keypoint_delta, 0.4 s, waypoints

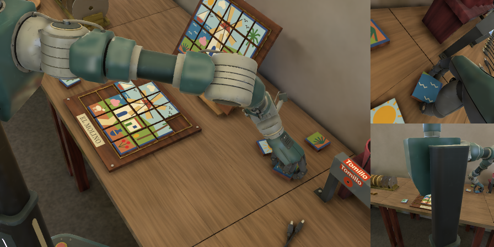R 301 1012 827, 0 100 2, 80 1 -60, 54, tips 15 12 125, 23 82 125, 6 82 125, -10 40 65, -21 39 58. Base. Camera 1848, 0 71 71, 100 -1 0

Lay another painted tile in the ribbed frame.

R480458512515499493483499506t501514498i500492499m500492499r500500496l500500497 B500500500
